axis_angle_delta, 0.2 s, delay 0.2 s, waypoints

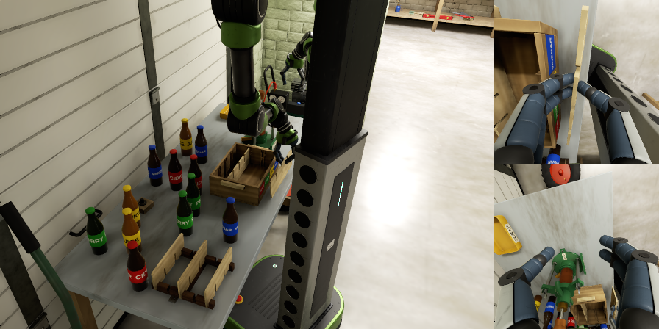R 446 -580 243, 0 0 -100, -97 -24 0, 68, tips 0 -43 145, 12 42 147, -12 42 147. L 167 -165 107, 0 0 -100, -95 -33 0, 0, tips 0 7 144, 12 -9 146, -12 -10 146. Base. Camera -631 1003 1040, 54 -63 -56, -75 -66 2

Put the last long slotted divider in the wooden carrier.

right position: 0.1 0.0 -0.1; rotation: -0.02 -0.13 0.99 0.7; gripper: 6.8; thumb: 0.0 0.0 0.0; index: 0.0 0.0 0.0; middle: 0.0 0.0 0.0
left position: 3.8 2.4 9.2; rotation: 0.97 0.25 0.02 0.1; thumb: 0.0 -2.2 -1.3; index: 0.0 1.9 -0.9; middle: 0.0 1.9 -0.9
base: 0.1 0.0 0.0
